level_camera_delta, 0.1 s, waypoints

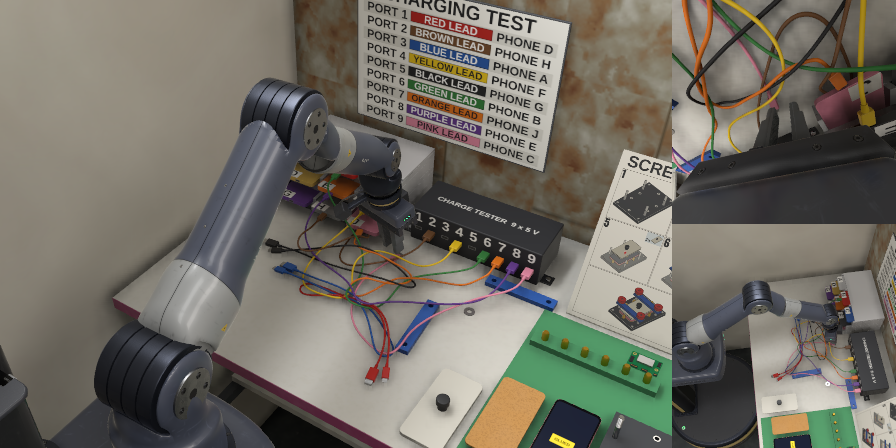R 93 951 1140, 16 98 13, -65 1 76, 19. Base. Camera 980, -1 62 78, 100 2 0

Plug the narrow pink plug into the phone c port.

R500505496500500500500 B500500500
